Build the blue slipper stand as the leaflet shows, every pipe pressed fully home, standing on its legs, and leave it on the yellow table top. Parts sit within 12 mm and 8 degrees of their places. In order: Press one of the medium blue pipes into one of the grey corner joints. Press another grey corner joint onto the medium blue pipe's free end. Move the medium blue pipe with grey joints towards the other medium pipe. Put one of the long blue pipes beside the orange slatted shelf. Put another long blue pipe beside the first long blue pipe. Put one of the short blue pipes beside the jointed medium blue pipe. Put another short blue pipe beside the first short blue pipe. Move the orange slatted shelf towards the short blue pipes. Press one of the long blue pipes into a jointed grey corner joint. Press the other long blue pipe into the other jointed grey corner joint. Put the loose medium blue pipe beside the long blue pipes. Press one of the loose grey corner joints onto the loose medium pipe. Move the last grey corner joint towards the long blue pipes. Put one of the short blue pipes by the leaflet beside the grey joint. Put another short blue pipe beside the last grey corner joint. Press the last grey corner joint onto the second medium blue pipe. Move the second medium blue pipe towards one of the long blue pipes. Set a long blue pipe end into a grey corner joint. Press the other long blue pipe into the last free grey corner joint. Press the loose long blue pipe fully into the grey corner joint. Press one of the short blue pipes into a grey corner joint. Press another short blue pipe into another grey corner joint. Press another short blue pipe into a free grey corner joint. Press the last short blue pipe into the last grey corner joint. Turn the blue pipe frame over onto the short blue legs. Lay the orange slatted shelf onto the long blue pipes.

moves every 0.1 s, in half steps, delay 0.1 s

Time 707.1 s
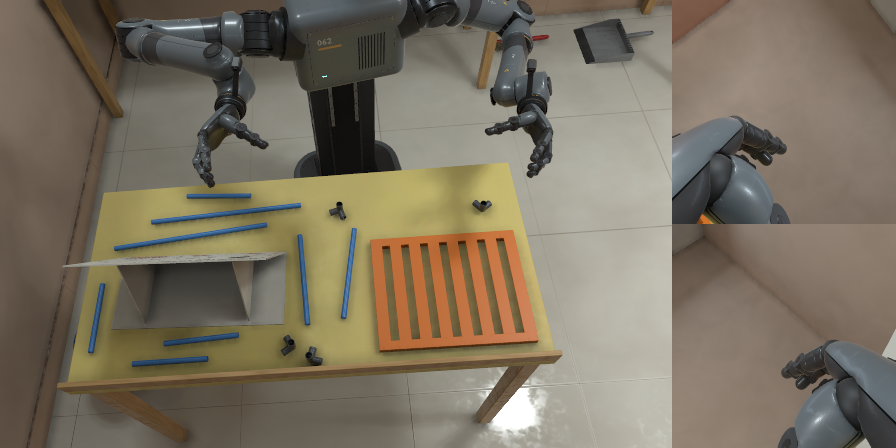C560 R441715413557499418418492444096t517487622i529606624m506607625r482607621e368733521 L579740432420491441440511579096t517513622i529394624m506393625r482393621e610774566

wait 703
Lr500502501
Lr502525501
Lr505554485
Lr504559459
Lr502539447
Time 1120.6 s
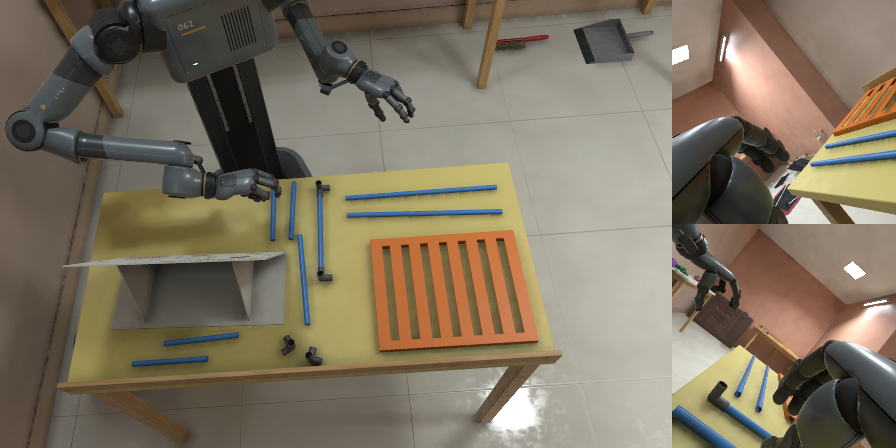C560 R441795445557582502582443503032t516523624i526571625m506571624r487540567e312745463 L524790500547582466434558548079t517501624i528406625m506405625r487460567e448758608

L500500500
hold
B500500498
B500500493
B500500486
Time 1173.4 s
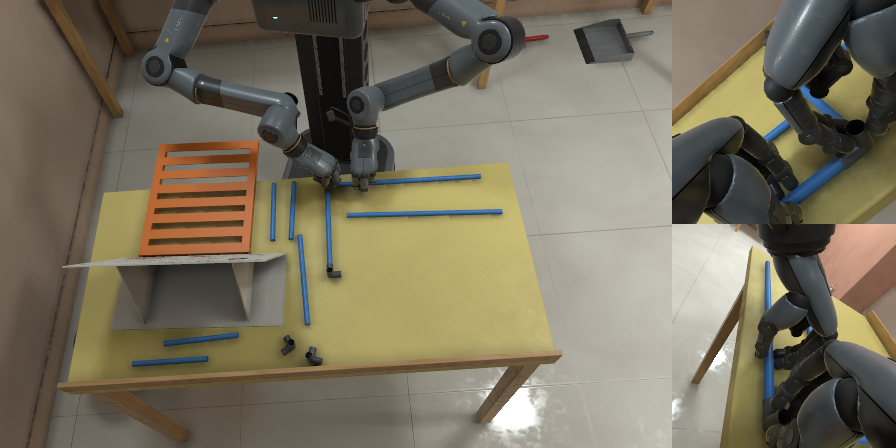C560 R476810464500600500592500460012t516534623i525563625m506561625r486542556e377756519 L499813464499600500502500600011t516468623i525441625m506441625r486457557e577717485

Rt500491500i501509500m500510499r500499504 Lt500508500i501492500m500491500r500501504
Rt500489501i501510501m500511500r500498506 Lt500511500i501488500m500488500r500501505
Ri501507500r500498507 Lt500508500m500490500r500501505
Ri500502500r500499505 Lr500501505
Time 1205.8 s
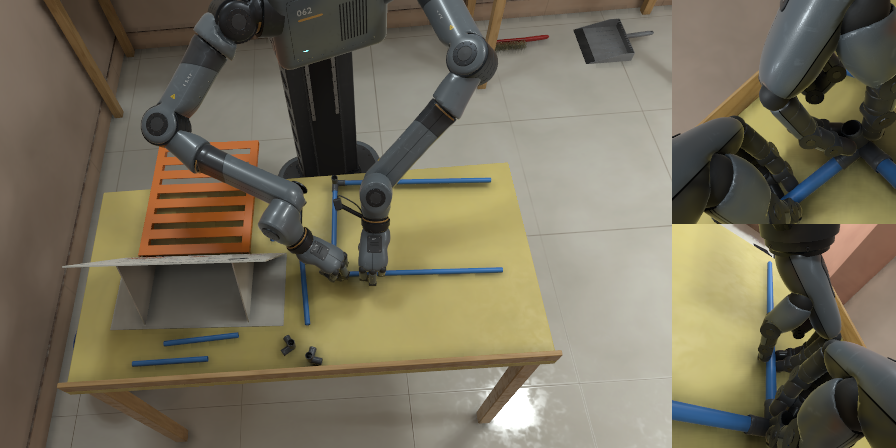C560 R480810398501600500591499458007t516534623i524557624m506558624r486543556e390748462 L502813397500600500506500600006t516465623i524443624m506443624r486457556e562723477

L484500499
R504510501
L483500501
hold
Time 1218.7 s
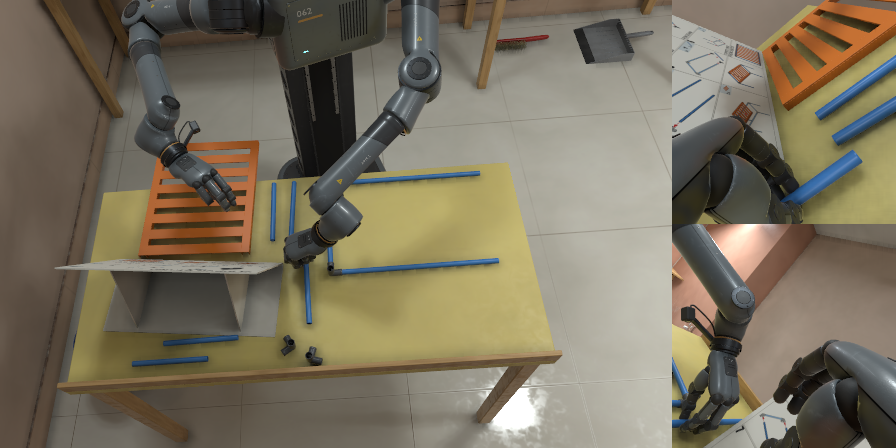C560 R421767422541579455554439442035t517521624i526572625m506572625r487540567e366735541 L463808408500600499600500509007t516468624i524445625m506444624r486457557e540728474

R483458444493528493500e474450469 L523462502496488510500
R489470461493522496500e501516490 L521476503496488513500
R490480475494520497500e530582508 L517486505496488513500
R489484479494522497500e550616510 L517488505494486513500
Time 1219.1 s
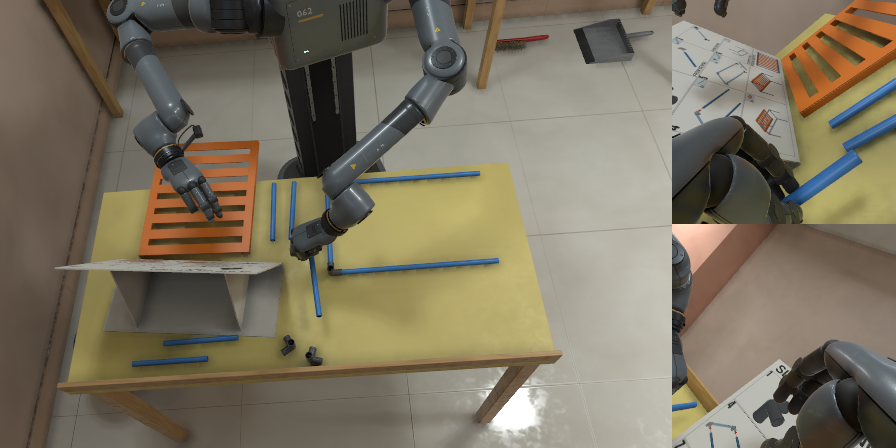C560 R418760411534576445540435435035t517521624i526572625m506572625r487540567e365737538 L468801408492600496598508517007t516468624i524445625m506444624r486457557e552723474

R483490483497528497500e571628507 L522486506491482516500
R478496486499532499500e588628503 L530484505490478520500
R477498487499536501500e595612496 L533482508490476523500
R477500487499538501500e596596489 L529482510490476523500e530428505
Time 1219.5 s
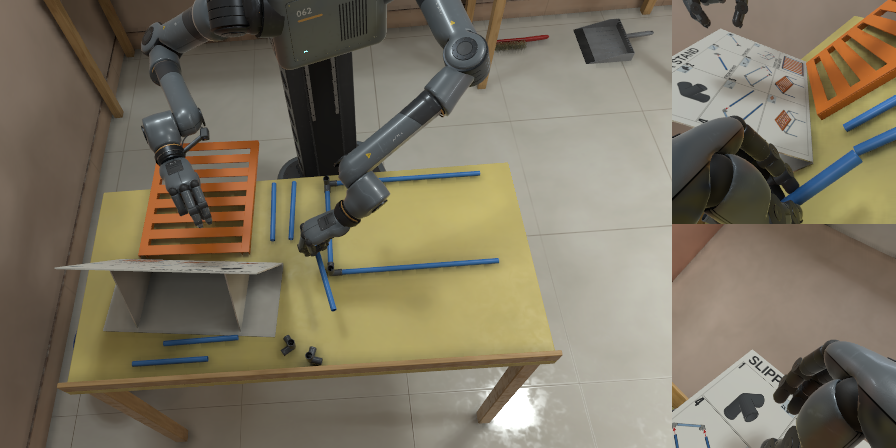C560 R414758407523574437525433430035t517521624i526572625m506572625r487540567e382763538 L473798409481597487593522530007t516468624i524445625m506444624r486457557e564717477

R475502489500536500500e594580482 L525482511491478525500e487390494
R472504489500536500500e592568478 L529480510490476526500e471396493
R474508493501536501500 L534480504487474523500
R482514500503536503500e583542485 L536482505488474522500
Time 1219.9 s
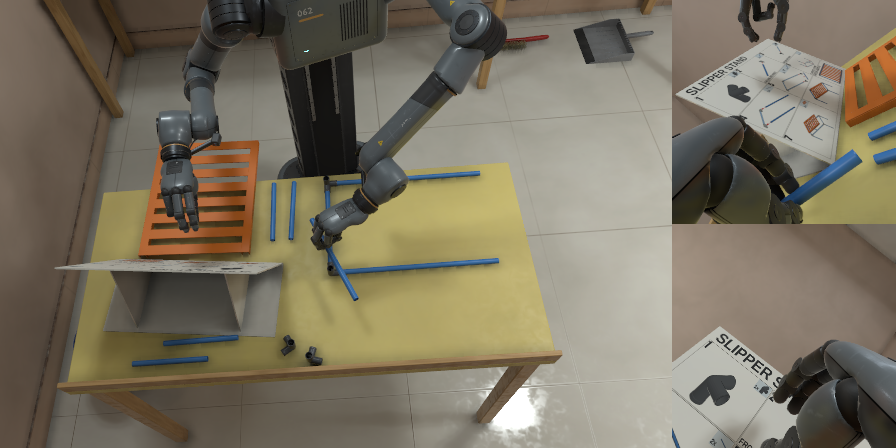C560 R408758404506574433505433426035t517521624i526572625m506572625r487540567e402778534 L479794411467591475580541544007t516468624i524445625m506444624r486457557e562698476

R494530513504534501500e570524509 L532486507490476520500
R502550528506532500500e563510532 L526488507492478517500
R505568542508530500500e558496552 L517490505494484513500
R509578551511530499500e553486564 L509492502496492507500
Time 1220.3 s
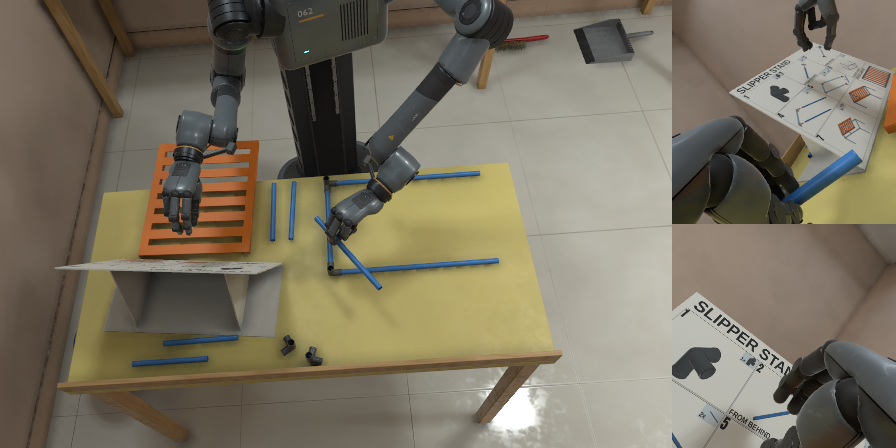C560 R406766408490577437486436425035t517521624i526572625m506572625r487540567e416780540 L485790412460584463564555553007t516468624i524445625m506444624r486457557e566697478

R512576553511528499500e545480561 L503496500499496504500
R511568548510524498500e535480550 Lt504478493i499512496
R509550532507516498500e520484534
R505532521506510500500e510490519 L499500501
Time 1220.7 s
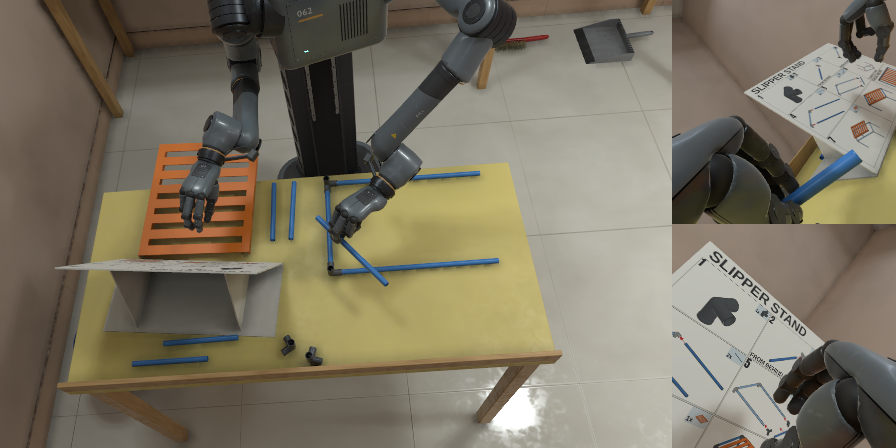C560 R408781419479581445470442424035t517521624i526572625m506572625r487540567e424776551 L486790412458582461561557554007t517467624i524444625m506444624r486457557e566697479

R502516510e502496510
Re497500503
hold
hold
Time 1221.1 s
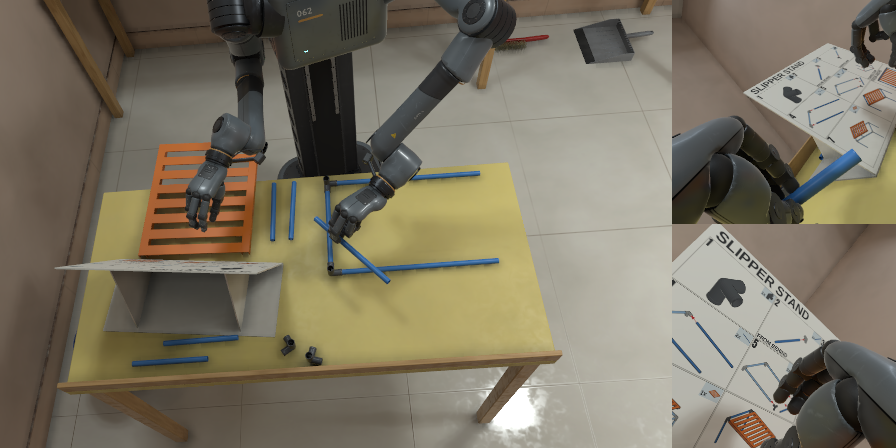C560 R409784421478582447468443424035t517521624i526572625m506572625r487540567e424776552 L485790412458582461561557554006t517467624i524444625m506444624r486457557e566697479

hold
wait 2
R497498500
hold
R500500500
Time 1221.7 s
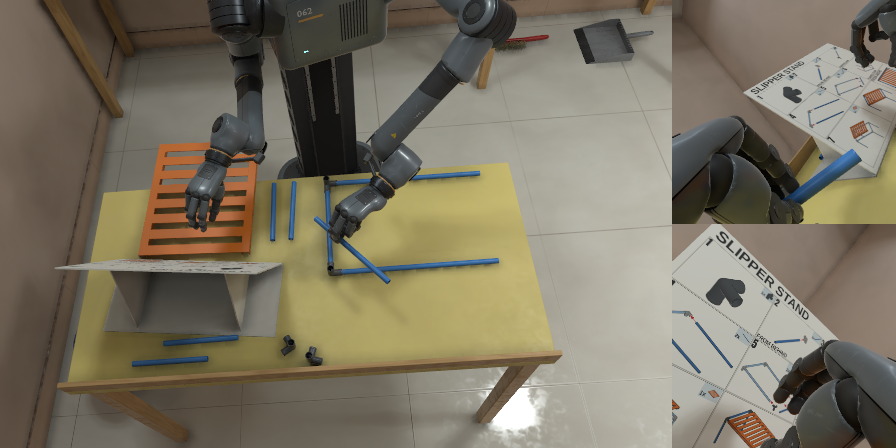C560 R409784421478582448468443424035t517521624i526572625m506572625r487540567e424776552 L485790412458582461561557554006t517467624i524444625m506444624r486457557e566697479

hold
hold
B500500503
B500500515
B500500533
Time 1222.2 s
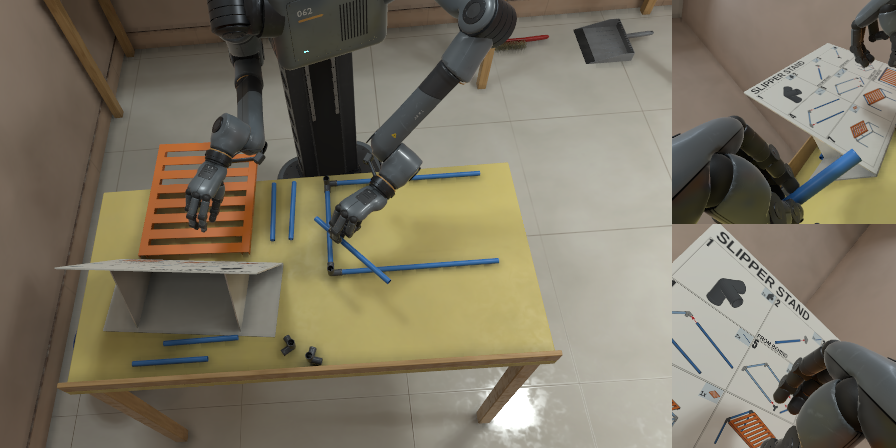C560 R410784420479582447469443424035t517521624i526572625m506572625r487540567e424776551 L487790412459582460561557555006t517467624i524444625m506444624r486457557e567697480

R503500500 L506500500 B500500551
R506498500 B500500560
B500500560
B500500552
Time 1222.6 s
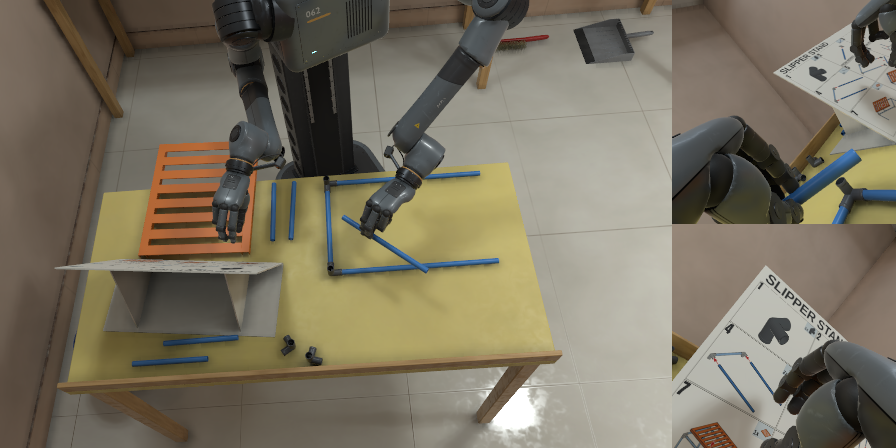C560 R433784410487582444482443420035t517521624i526572625m506572625r487540567e424776542 L510790415466582454551557564006t517467624i524444625m506444624r486457557e577697495

B500500537
Lt503479493i499513495 B500500518
R496500499 L496500499t501486494m500504498
R494500500 L496500499t501487495
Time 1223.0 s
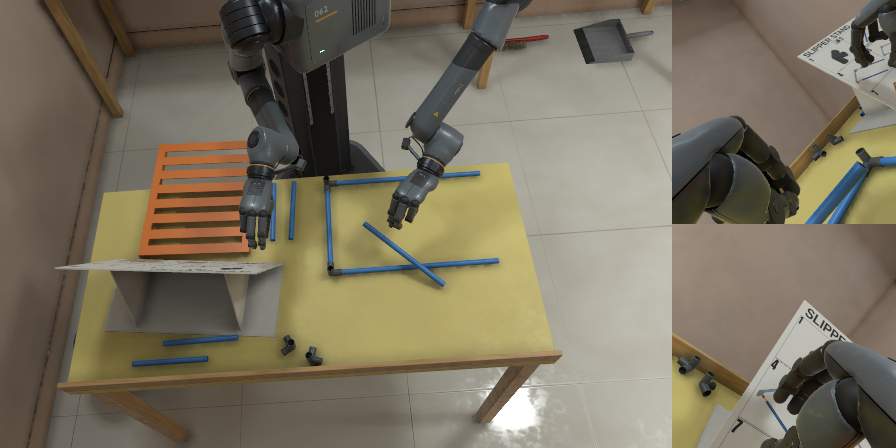C560 R442784407491582444488443419035t517521624i526572625m506572625r487540567e425776538 L519790418469582452546557568000t518458622i524448624m506451621r486457557e581697503

Lm500503499
Lt502487495
hold
Li499510496m500503498
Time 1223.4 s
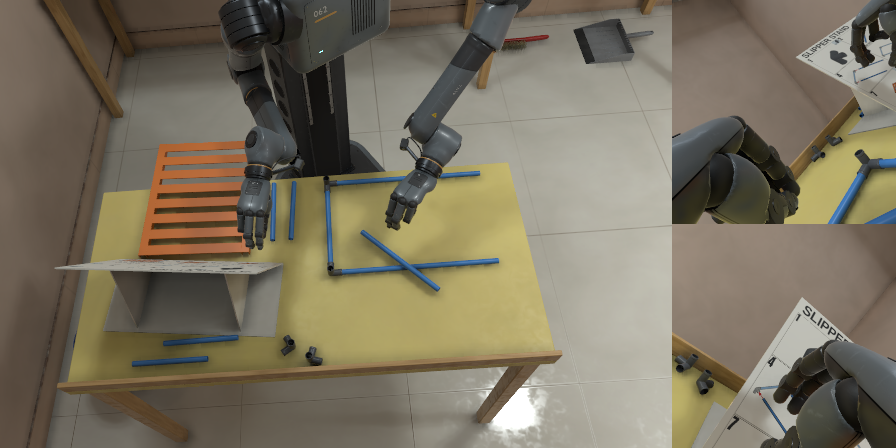C560 R441784408491582444487443419035t517521624i526572625m506572625r487540567e425776539 L518790418469582452546557568000t517457622i524448624m506451622r486457557e581697502

Lt501492497i499507498m500501500r500499498
Lt500501500i500502500m500497502
Lt500503500i500501499m500496502r500499500
Lt500502500i500502499m500497501r500501503
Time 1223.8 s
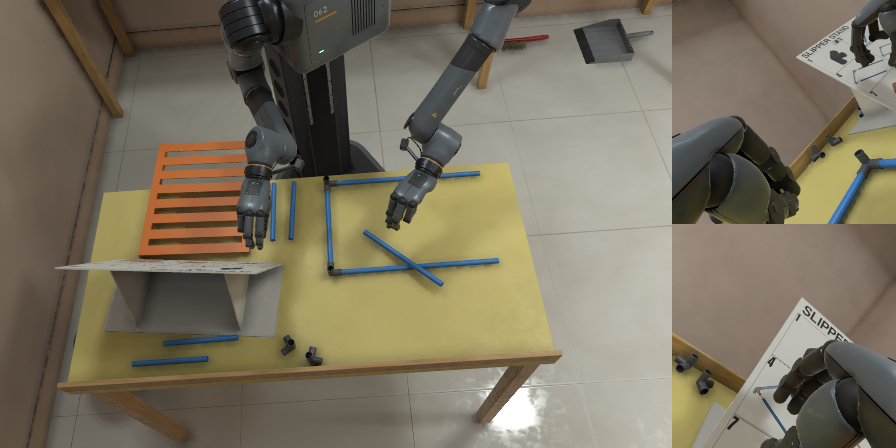C560 R441784408491582444487443419035t517521624i526572625m506572625r487540567e425776539 L518790418469582452546557568000t517460622i524448625m506449623r486457555e581697502

Lr500502504
Lt500497500i500502500m500501500r500502504
Lt501489497i499506498m500505498
L499500501t502482494i499510496m500508496r500499500
